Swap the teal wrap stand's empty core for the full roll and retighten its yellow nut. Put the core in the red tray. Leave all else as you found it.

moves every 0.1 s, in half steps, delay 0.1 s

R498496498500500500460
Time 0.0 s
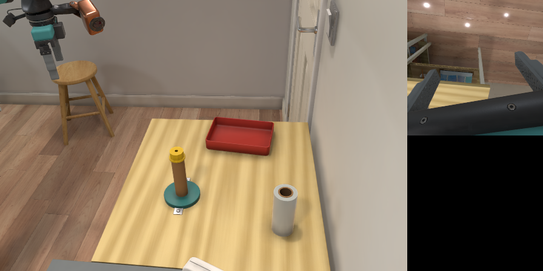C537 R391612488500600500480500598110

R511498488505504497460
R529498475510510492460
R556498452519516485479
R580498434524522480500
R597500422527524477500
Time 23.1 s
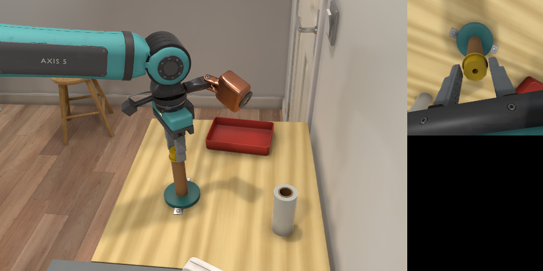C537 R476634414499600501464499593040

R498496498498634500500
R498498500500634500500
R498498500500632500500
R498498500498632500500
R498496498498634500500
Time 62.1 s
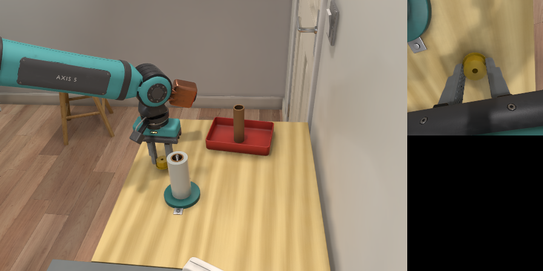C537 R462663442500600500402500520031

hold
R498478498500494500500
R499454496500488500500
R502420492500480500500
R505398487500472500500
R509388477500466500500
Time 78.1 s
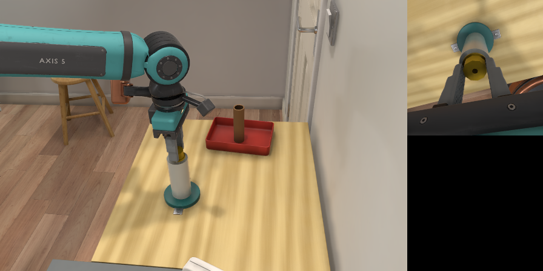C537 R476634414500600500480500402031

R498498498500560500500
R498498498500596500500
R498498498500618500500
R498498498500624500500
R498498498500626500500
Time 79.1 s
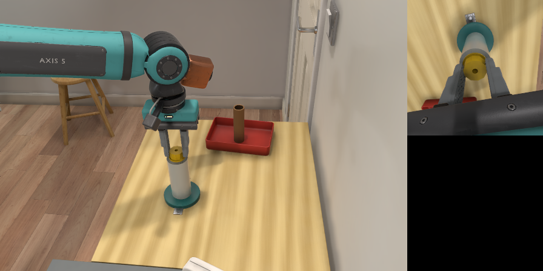C537 R476634414500600500402500521031

R498498498500626500500
R498498498500626500500
R498498498500624500500
R498498498500626500500
R498498498502626500500
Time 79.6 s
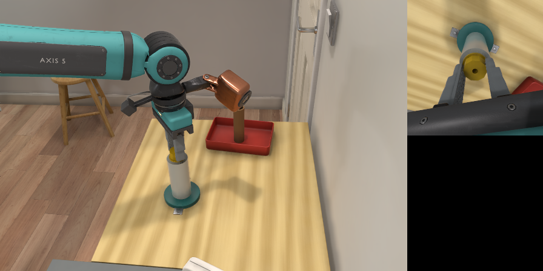C537 R476634414500600500463500593031

R498498498502626500500
R498498498500624500500
R498498498500624500500
R498498500500626500500
R498498498500626500500
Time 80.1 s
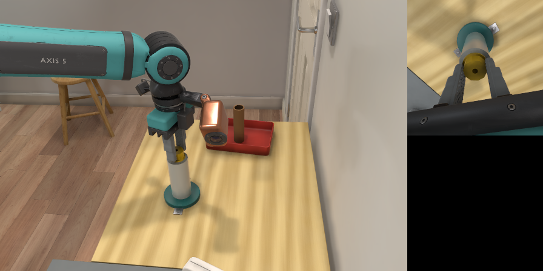C537 R476634414500600500556500583031

R498498498500626500500
R498498498500624500500
R498498498500624500500
R498498498500626500500
R498498498500626500500
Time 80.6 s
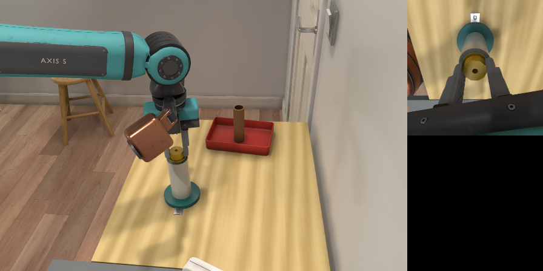C537 R476634414500600500600500499031

R498498498500626500500
R498498498500624500500
R498498498500618500500
R498498498500582500500
hold
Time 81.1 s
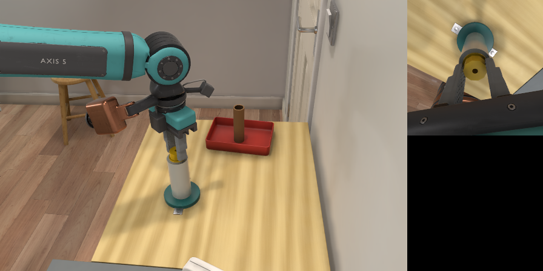C537 R476634414500600500557500418031

hold
R498498498500502500500
hold
hold
R498498498500492500510
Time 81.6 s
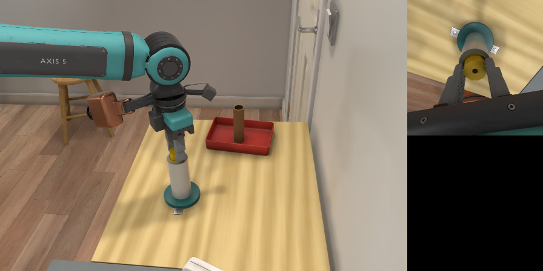C537 R476634414500600500548500412031

R498498498500480500509
R498498500500444500500
R498498500500410500500
R498498500500386498500
R498496500500378498500
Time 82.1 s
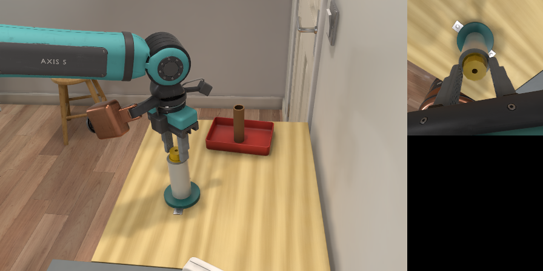C537 R476634414499600500577501437040

R498496500500376498500
R498496500498376500500
R498498498498378500500
R498498500500378500500
R498498500500378498500
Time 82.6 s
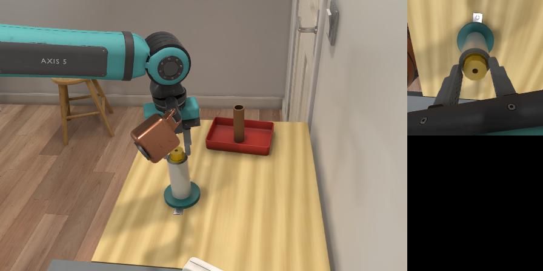C537 R476634414499600500596501527040

R500498500500376498500
R498496498500376498500
R498496498500378500500
R498496498500378500500
R498498500502378498500
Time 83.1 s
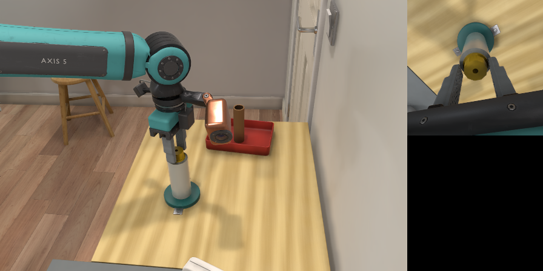C537 R476634414499600500533501595040

R498498500502376498500
R498498500502378498500
R498496500500378500500
R498498500500378500500
R498498498500376500500
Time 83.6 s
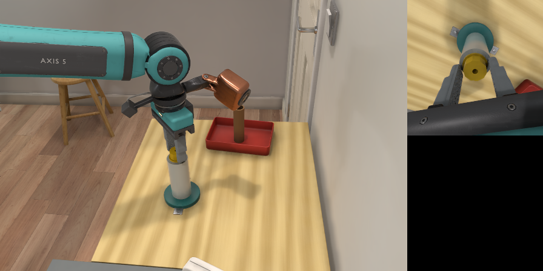C537 R476634414500600500441500581040

R498498498502376500500
R498496498502378500500
R498496500502384500500
R498498500500410500500
R498498500500442500481
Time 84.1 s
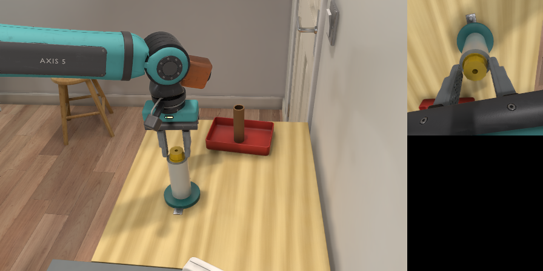C537 R476634414500600500400500500040

R500498498500482500500
R500496498502516500500
R498496498502560500500
R498498498500596500500
R498498500500618500500
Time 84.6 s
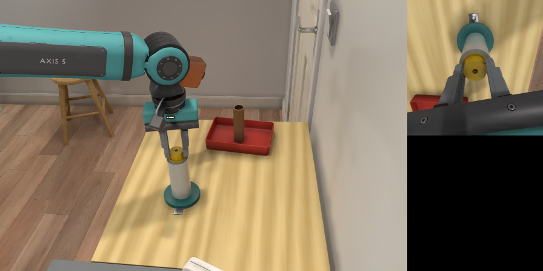C537 R476634414500600500400500505031

R498498500500624500500
R498498500500624500500
R498498498500624500500
R498498498500624500500
R498498498500624500500
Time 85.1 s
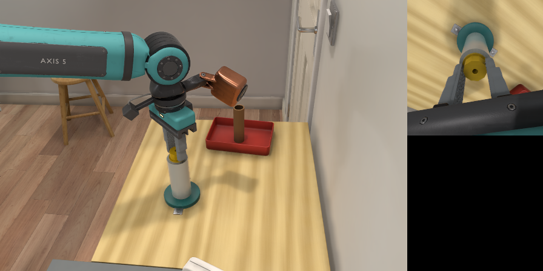C537 R476634414500600500447500585031

R498498498500624500500
R498498498500626500500
R498498498500626500500
R498498500500626500500
R498498500500624500500
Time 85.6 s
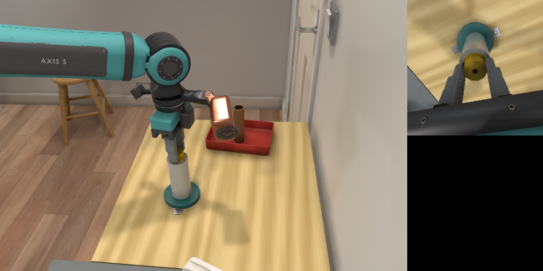C537 R476634414500600500541500591031

R498498500500624500500
R498498498500624500500
R498498498500624500500
R498498498500624500500
R498498498500624500500
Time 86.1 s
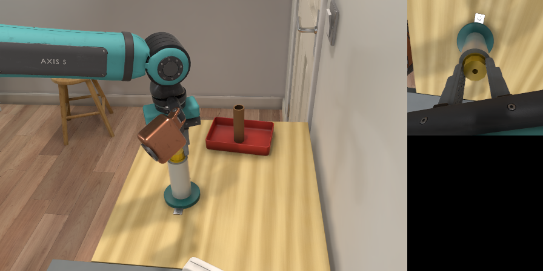C537 R476634414500600500598500518031

R498498498500626500500
R498498498500626500500
R498498498500624500500
R498498498500616500500
R498498498500582500500
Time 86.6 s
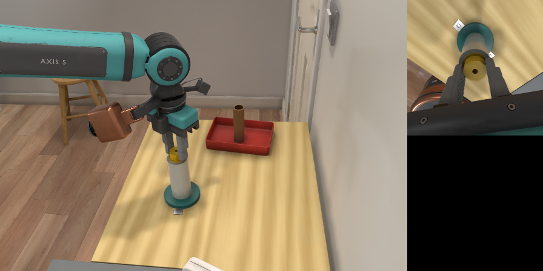C537 R476634414500600500570500428031

hold
hold
hold
hold
R498496498500492500510
R498496498500480500509
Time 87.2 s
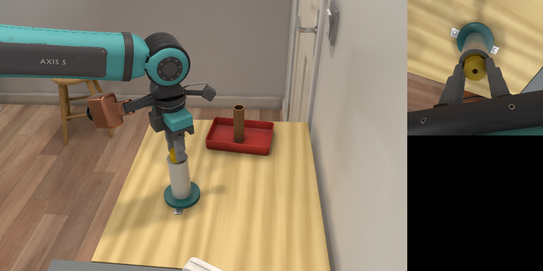C537 R476634414500600500548500412031

R498496498500446500500
R498498500500412500500
R498498500500390500500
R498498500500382500500
R498498500500382498500
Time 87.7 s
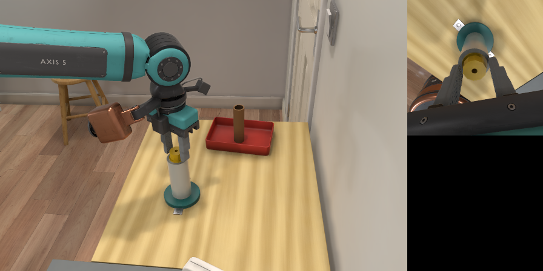C537 R476634414500600500582501443040

R498498500500382498500
R498496500498382498500
R498496500498380498500
R498498500500380500500
R498498498500382500500
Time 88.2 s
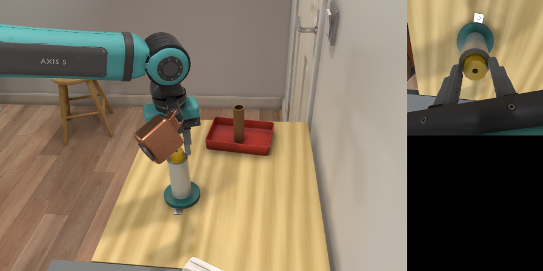C537 R476634414500600500595500532040

R498498498500382500500
R498496500500382498500
R498496500500382498500
R498496500500386498500
R498498498502412498500
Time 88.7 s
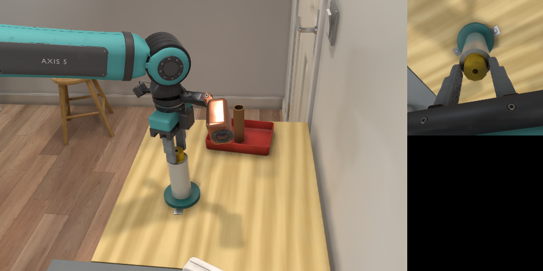C537 R476634414500600500531501595040

R498498498502442500500
R498498498500472500500
hold
hold
R498496500502500500481
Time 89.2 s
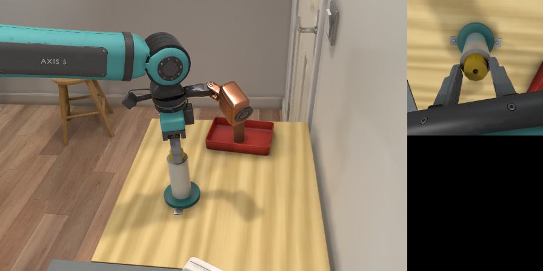C537 R476634414500600500487500599040

hold
hold
hold
hold
hold
R500498498500528500500
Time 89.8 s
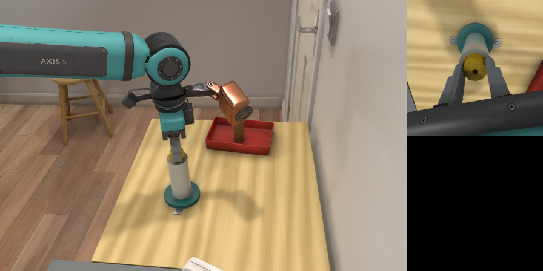C537 R476634414500600500487500599031

R500498498500560500500
R500498498500594500500
R500498498500612500500
R500498498500604500500
R498498498500584500500
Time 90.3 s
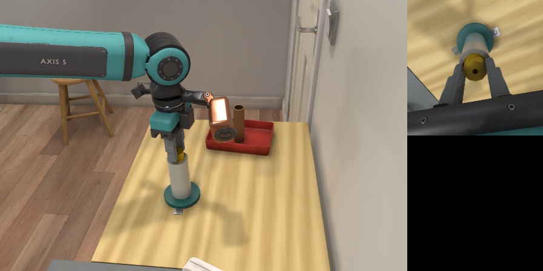C537 R476634415500600500543500590031

R498498498500568500500
R498498498500562500500
R498498498500562500500
R498498498500562500500
R498498498500562500500
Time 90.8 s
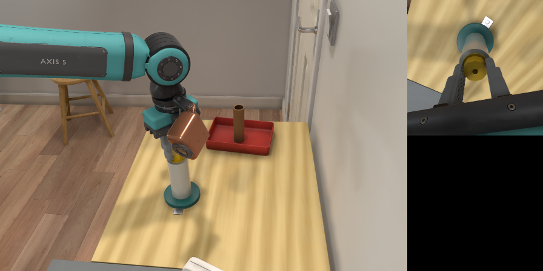C537 R476634415500600500583500556031

R498498498500560500500
R498498498500560500500
R498498498500562500500
R498498498500562500500
R498498498500562500500
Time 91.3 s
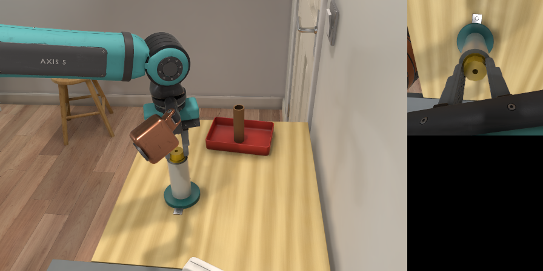C537 R476634415500600500599500512031

R498498498500562500500
R498498500500496500500
hold
hold
hold
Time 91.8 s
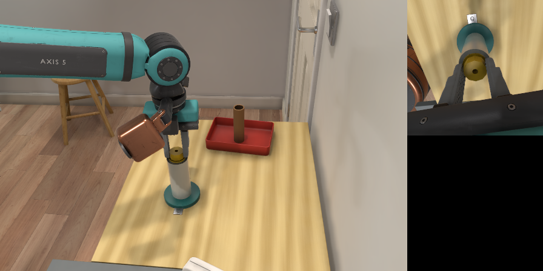C537 R476634415500600501600500498031

hold
R498498498500506500500
R498498498500516500500
hold
R498498500500512500500
hold
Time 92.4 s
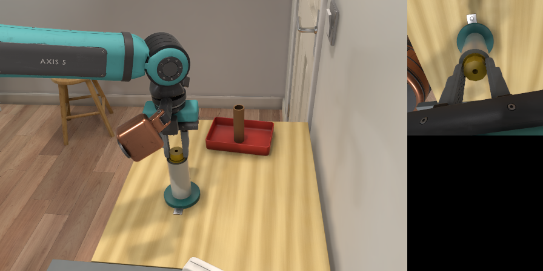C537 R476634415500600500600500494031

hold
hold
R498498500500504500529
hold
hold
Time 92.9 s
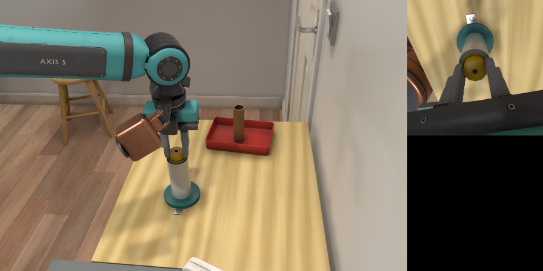C537 R476634415500600500600500493039

R498496498
R498484498500500498520
R498464498
R496440499504500489500
R493424496509500477500
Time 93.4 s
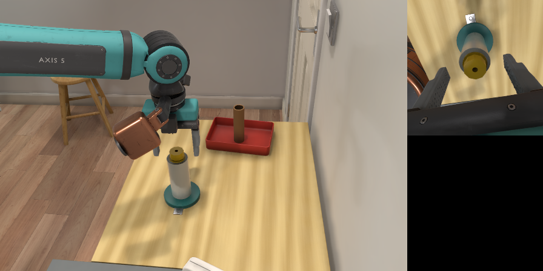C537 R476632414501600500600499492080

R479416492513500464500
R464414487514500458500
R451418482514502458500
R445422481514502458500
R449434482513500464500
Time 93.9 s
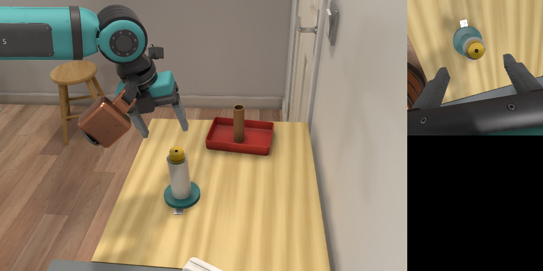C537 R471615413525596509597476490080

R458448484510500469500
R474466489506500481500
hold
hold
hold
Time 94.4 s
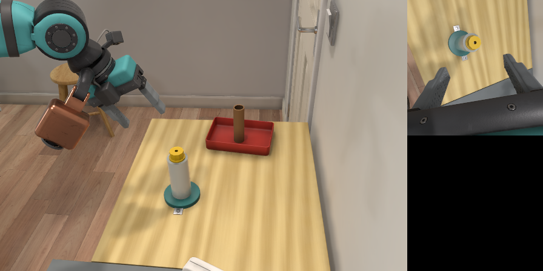C537 R463605410544588516590457488080

hold
R496496499
hold
hold
hold
hold
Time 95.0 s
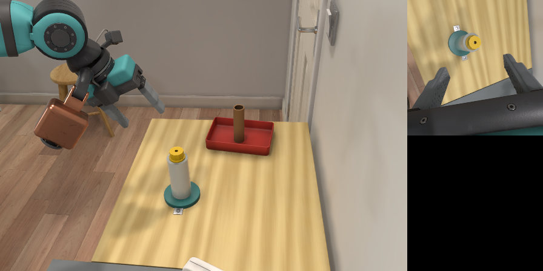C537 R463605410544588516590457488080

hold
hold
hold
hold
hold
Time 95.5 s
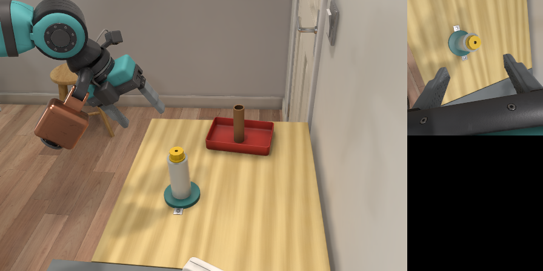C537 R463605410544588516590457488080

done
